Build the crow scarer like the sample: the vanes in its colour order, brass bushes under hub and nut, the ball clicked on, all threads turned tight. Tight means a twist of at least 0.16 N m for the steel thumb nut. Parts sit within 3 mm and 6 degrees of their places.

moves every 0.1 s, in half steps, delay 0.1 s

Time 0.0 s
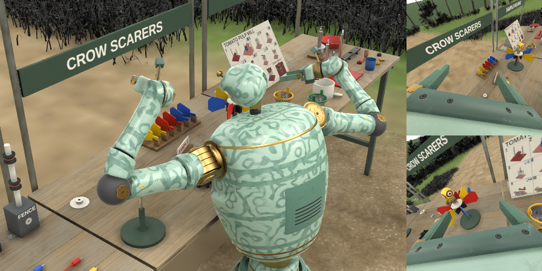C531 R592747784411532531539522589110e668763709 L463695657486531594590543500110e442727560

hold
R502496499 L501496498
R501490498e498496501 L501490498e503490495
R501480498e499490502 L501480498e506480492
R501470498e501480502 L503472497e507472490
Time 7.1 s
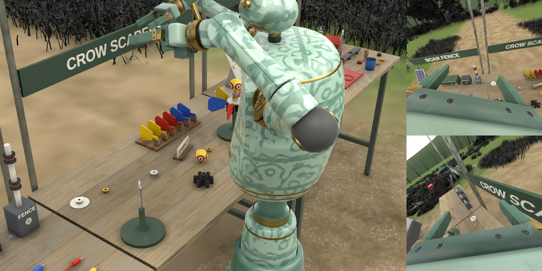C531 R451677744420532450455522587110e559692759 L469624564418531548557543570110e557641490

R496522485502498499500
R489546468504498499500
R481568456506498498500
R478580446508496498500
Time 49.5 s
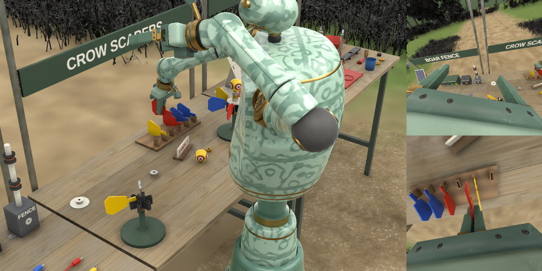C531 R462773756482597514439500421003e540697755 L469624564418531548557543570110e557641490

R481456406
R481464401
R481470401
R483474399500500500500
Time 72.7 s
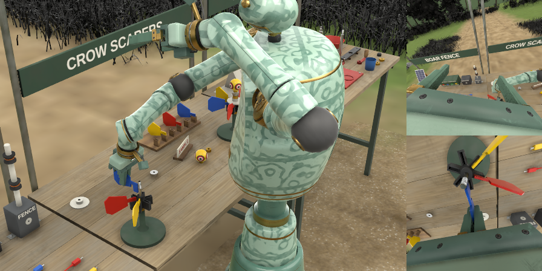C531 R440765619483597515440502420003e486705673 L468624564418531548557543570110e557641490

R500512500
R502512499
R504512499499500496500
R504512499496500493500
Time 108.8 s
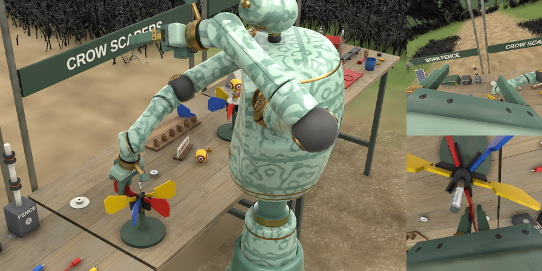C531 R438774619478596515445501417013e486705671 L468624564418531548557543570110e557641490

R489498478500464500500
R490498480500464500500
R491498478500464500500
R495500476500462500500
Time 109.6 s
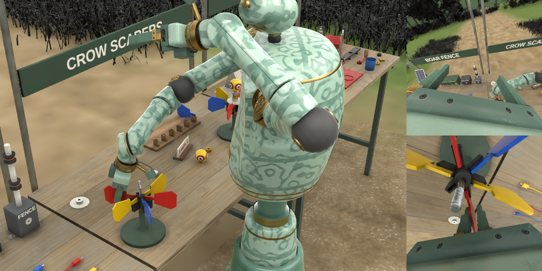C531 R435774610474597502494501400013e487705669 L468624564418531548557543570110e557641490

R503500476500464500500
R503500476500464500500e499494496
R506500477500464500500e499494498
R508498479500464500500
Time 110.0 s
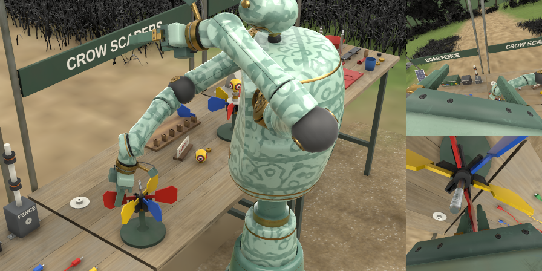C531 R436774605474596496522501402013e487704667 L469624564418531548557543570110e557641490

R509498481498466501500
R505498488498480501500
R501500498500494500500
hold
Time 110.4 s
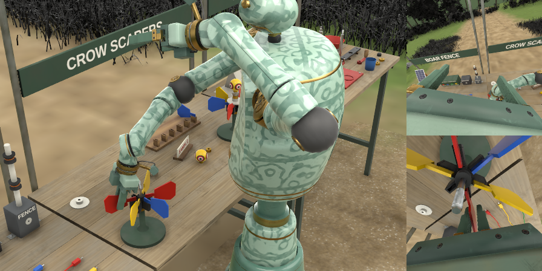C531 R437774601475596489543501410013e487704667 L469624564418531548557543570110e557641490

hold
R507472502500500500517
R515442508
R520426519500502500500
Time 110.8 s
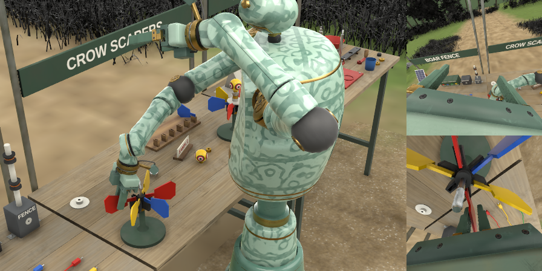C531 R438770601475596489544501410030e485702671 L468624564418531548557543570110e557641490

R524424533499506498500
R526434561499512498500e481466577
R528452588501516498500
R530470604501518496500
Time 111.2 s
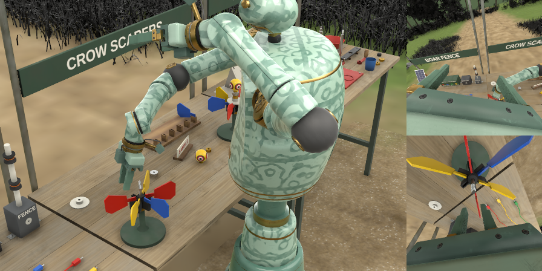C531 R443755611475596490538501408030e482696687 L468624564418531548557543570110e557642490

R530486608501518496500
R528496611501518498500
R528500611501518498500
R530504610501518496500
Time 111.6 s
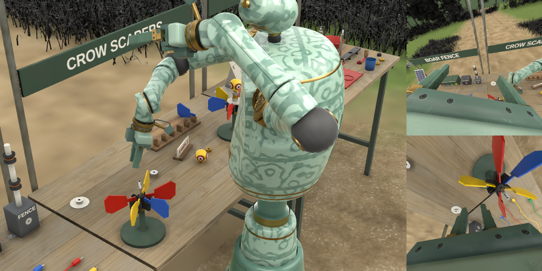C531 R450752634475597493526500403030e486694710 L468624564418531548557543570110e557642490

R530506610501518496500
R528508611499518498500
R529510612499518498500
R529512612501518498500
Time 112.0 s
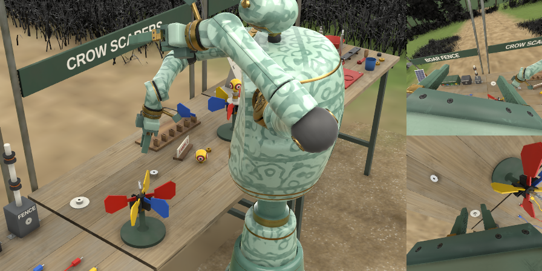C531 R455753655476597495515499401030e493693725 L468624564418531548557543570110e557642490

R528512609501518496500
R528512609501518496500
R528512609501518498500
R528514609499518498500
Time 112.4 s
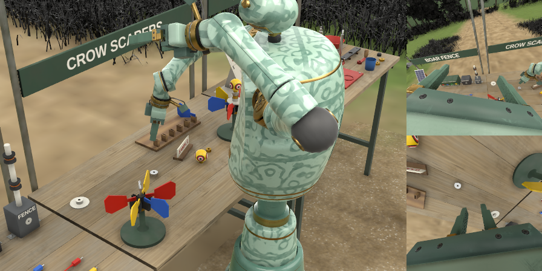C531 R461756679478597499501499400030e508691743 L468624564418531548557543570110e557642490

R529516606499518498500
R527516607501516498500
R527516607501516498500
R527516607499518498500
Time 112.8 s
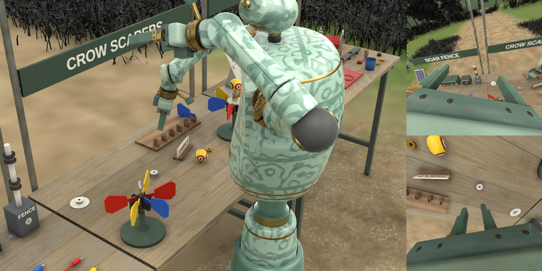C531 R468760706479598502486499401030e530685756 L469624564418531548557543570110e557642490

R527516605499518498500
R525518605501518498500
R525520607501518498500
R527520607499516498500
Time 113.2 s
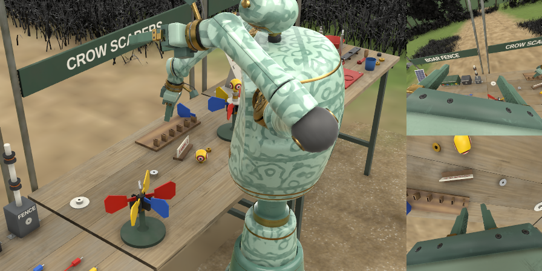C531 R473763727481598504474499403030e540681760 L469624564418531548557543570110e557641490

R527520605499516498500
R527520605500518500500
R527522605500518500500
R527524605501518498500
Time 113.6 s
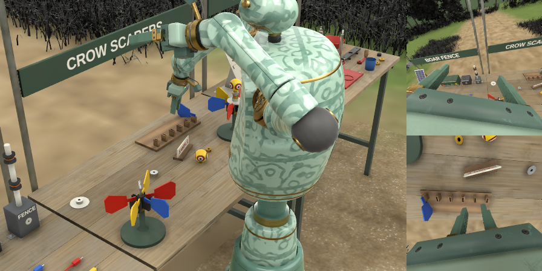C531 R480769753483598506460499408030e550676761 L469624564418531548557543570110e557641490

R527524605501518498500
R527526605499518498500
R524528603499516498500
R523534601502516499500
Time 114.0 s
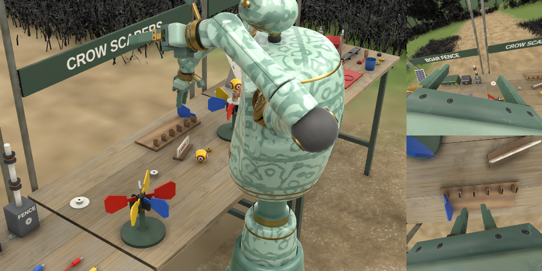C531 R485774774485599508450499414030e551676761 L469624564418531548557543570110e557641490

R522538598502518499500
R518534576499514498500
R511526553499510498500
R506514527
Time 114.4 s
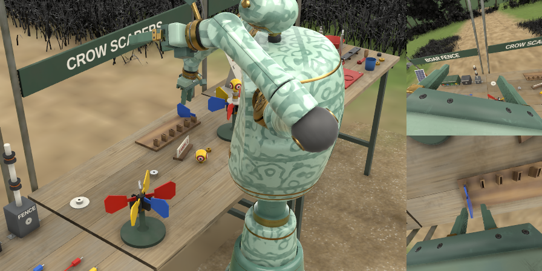C531 R490782796488599509439499421030e544684760 L469624564418531548557543570110e557641490

R502504508
hold
hold
hold
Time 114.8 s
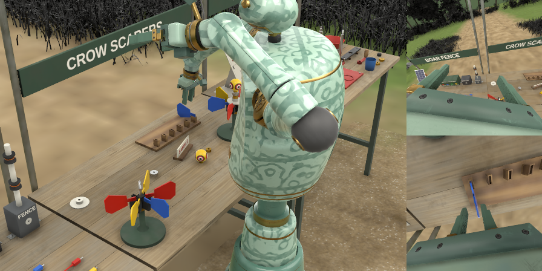C531 R490783798488599509438500422030e544685760 L469624564418531548557543570110e557641490

hold
R496520501e484510494
R494540502
R490550503
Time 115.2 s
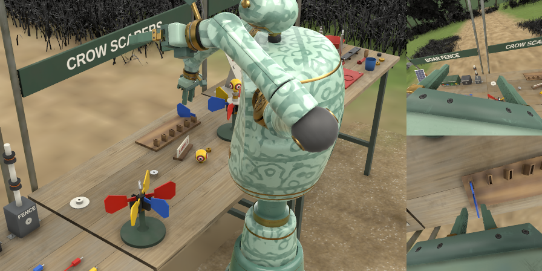C531 R490787798488599509438500421030e540688758 L469624564418531548557543570110e557642490

R493550504502500499500
R492546502
R494540502501500502485
R496528501
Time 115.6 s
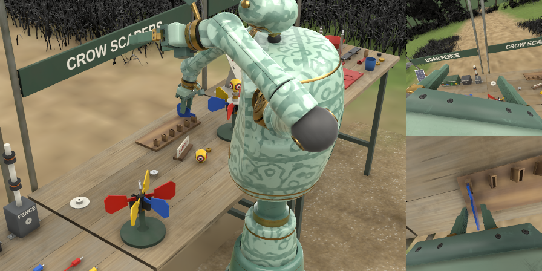C531 R488796799488599510438500421030e535695755 L468624564418531548557543570110e557641490

R499514502
hold
hold
R502500499502500499485
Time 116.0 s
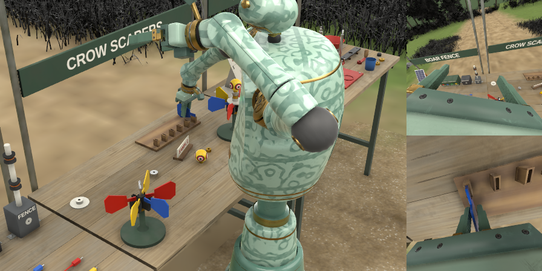C531 R488800799487599510438500421015e533700752 L468624564418531548557543570110e557641490

hold
R500496500
R500478500
R500456500
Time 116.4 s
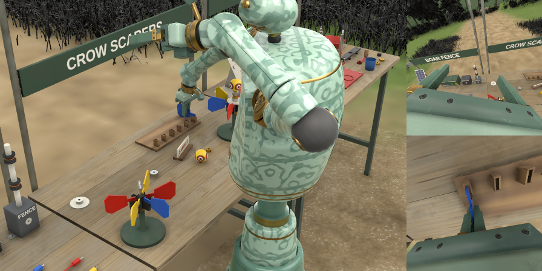C531 R488800799488599510438500421003e533700752 L468624564418531548557543570110e557641490

R501440496
R499432488
R493418475
R489408462
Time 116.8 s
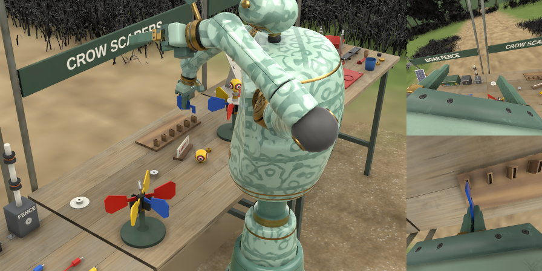C531 R487786797487599511438501421003e542685759 L469624564418531548557543570110e557641490

R486410444
R482420430
R476430419
R472442412498500501500
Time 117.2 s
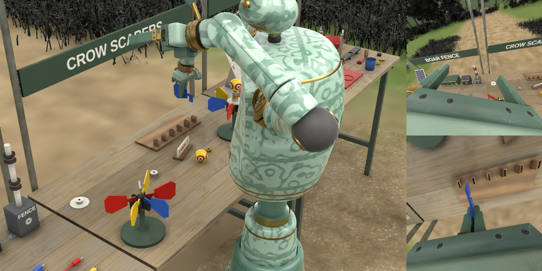C531 R484767784487599511438501422003e551675762 L469624564418531548557543570110e557641490

R471450407
R471456402500500500500
R471462400
R470468398
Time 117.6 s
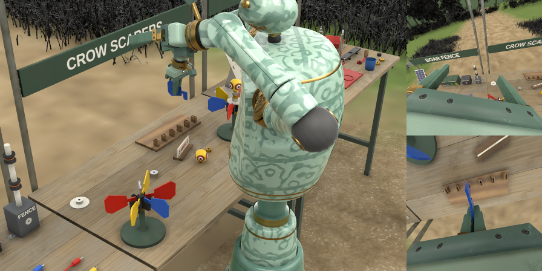C531 R478757767487598511438500422003e552673762 L469624564418531548557543570110e557641490

R471472400
R470474396
R472478398e450512492
R472482398500500500500e442514488
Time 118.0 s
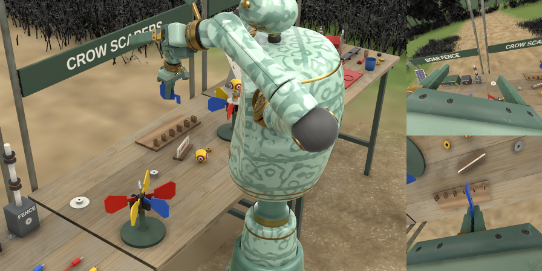C531 R471750741487598511438500422003e542677760 L469624564418531548557543570110e557641490

R472484398501500502500e437518483
R472488396e429518477
R469488394
R472490396
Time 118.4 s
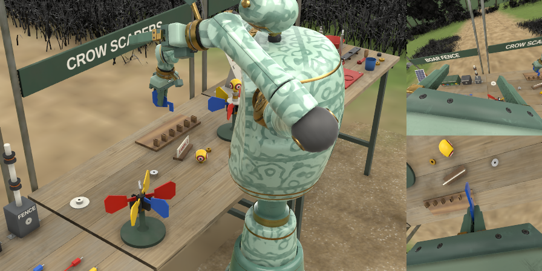C531 R465747721486598512438500422003e530680757 L469624564418531548557543570110e557641490

R472492396
R472494396
R472498396
R472500396501500502500
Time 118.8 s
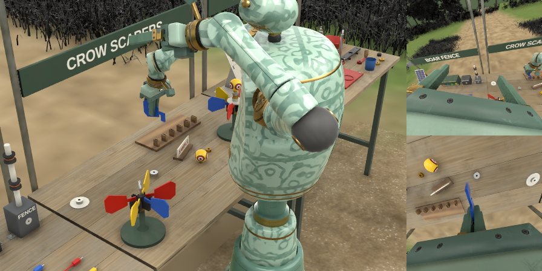C531 R459746698486598512438500422003e512683747 L469624564418531548557543570110e557641490

R473502395
R473502395
R473506395
R473510395
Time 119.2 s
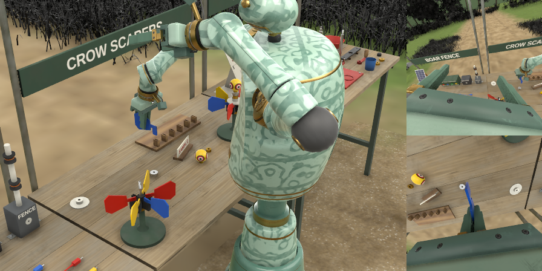C531 R452746672485598512438501422003e492686726 L468624564418531548557543570110e557641490

R473512395
R474514397
R476522397501498502500
R477528400
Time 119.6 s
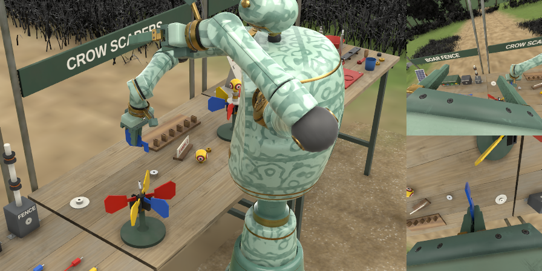C531 R446750649486598513438501422003e482688705 L468624564418531548557543570110e557641490

R481540406499500502500
R487550414
R492550431
R495542456
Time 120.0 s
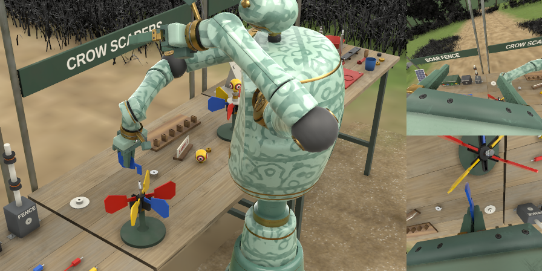C531 R442758630485598513438501422003e481693688 L468624564418531548557543570110e557641490

R498526480
hold
hold
R501500502501500502500
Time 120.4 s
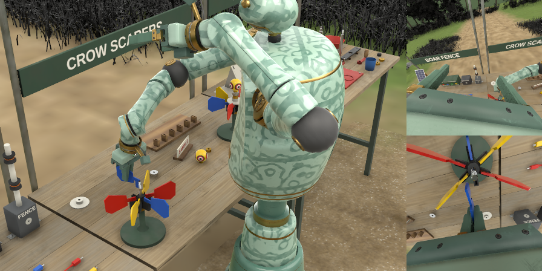C531 R442763624484598513438500422003e482696681 L468624564418531548557543570110e557641490

hold
hold
R496498493503500503500
R491498484507502508500
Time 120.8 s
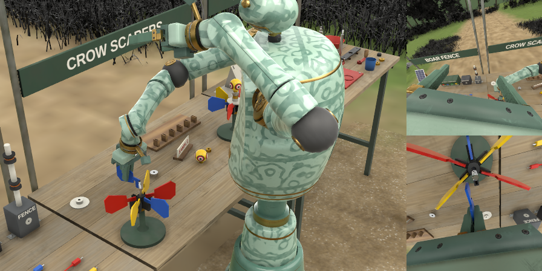C531 R442763624483598513438500422003e482696680 L468624564418531548557543570110e557641490

R491500484507502510500
R494500485507500510500
R496506493506500507500
R500512500504500505500
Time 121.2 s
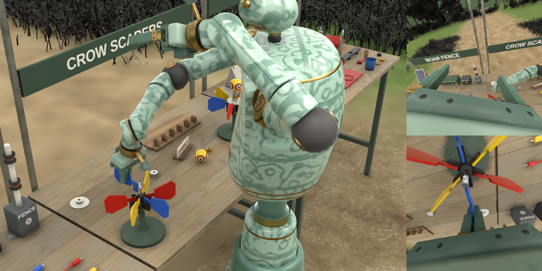C531 R440764621477596518437500422003e482696675 L468624564418531548557543570110e557641490

R500510500
hold
hold
hold
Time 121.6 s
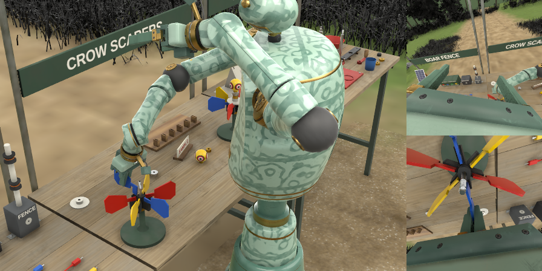C531 R440765620475595520437500422003e483697674 L468624564418531548557543570110e557641490

R501504502500502500500
R501508502
R501508502
R502508501499500498500
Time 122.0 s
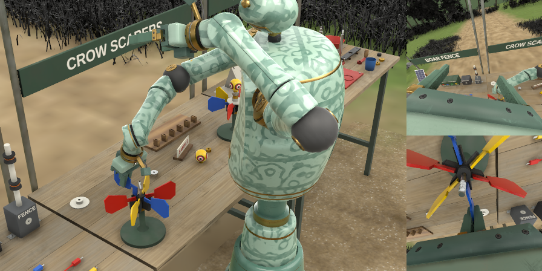C531 R440767620475595520437500423003e483697674 L468624564418531548557543570110e557641490

R504510499496502495500
R503510497494500493500
R502512499491500490500
R500516500490500488500
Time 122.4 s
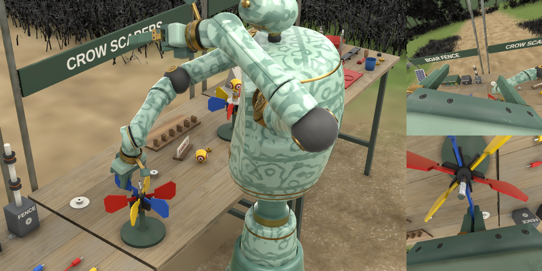C531 R440769620479596517436500423003e483699674 L468624564418531548557543570110e557641490

R500512500494500493500
hold
hold
hold
R502510499498500499500
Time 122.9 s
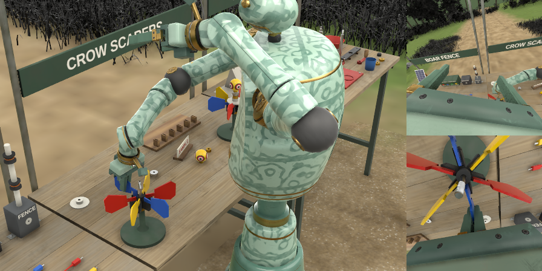C531 R440771621483598513436500423003e484700674 L468624564418531548557543570110e557641490

R502520499497500497500
R502518499
R502512499
hold
